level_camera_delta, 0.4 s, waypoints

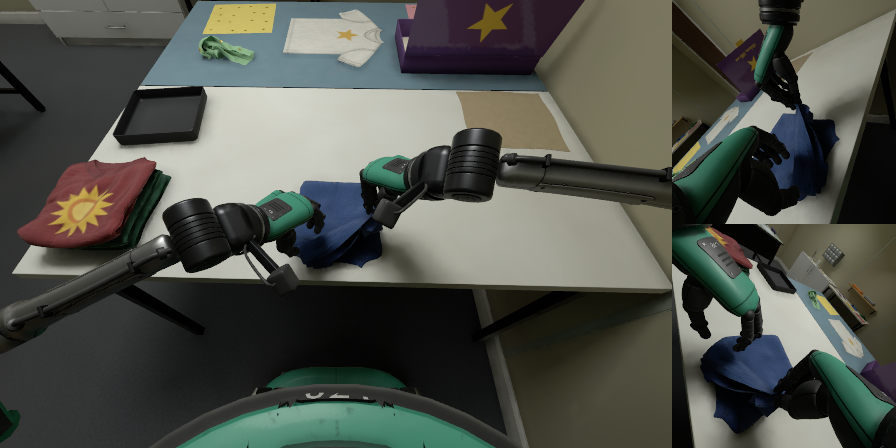R 70 418 299, -1 100 3, -59 -3 80, 0, tips 14 41 125, 22 53 126, 3 50 126, -12 47 122, -28 49 109. L -55 442 253, 10 99 12, -60 16 -79, 40, tips 15 -20 124, 21 -74 126, 3 -74 126, -13 -74 122, -28 -76 109. Base. Head 0 51. Camera 1298, 0 84 54, 100 0 0

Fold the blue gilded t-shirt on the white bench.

Rt505534483i497478490m501491495r500500500l500500500 L501532497501500499499t501499501i500500500m501501499r500500500l500500500 B500500500 E500500
